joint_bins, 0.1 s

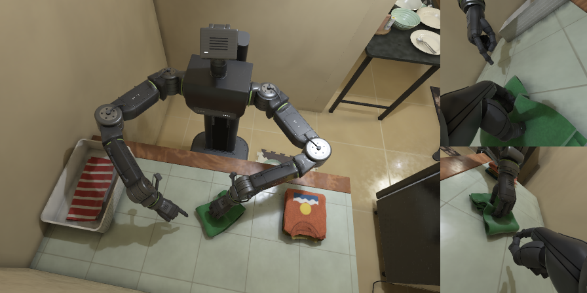R joints 102 33 -106 80 122 -52 -35, 581 -75 943, -1 -2 -100, 31 95 -3, 0, tips 28 66 79, 24 92 102, 4 34 54, -9 31 50, -19 31 46. L joints 92 47 -100 108 81 -44 11, 519 94 885, 1 -1 -100, -60 80 -2, 28, tips 13 -22 104, 18 -62 105, 3 -62 105, -10 -58 102, -24 -59 92. Torso joints 645. Base. Camera 760 122 1909, -46 -7 -89, -18 98 2

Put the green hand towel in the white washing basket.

128 128 128 128 128 128 128 0 128 128 128 128 128 128 128 128 128 128 128 128 128 128 128 128 128 128 128 129 127 128 84 128 128 128 128 128 128 128 128 128 128 128 128 129 129 128 128 128 128 128
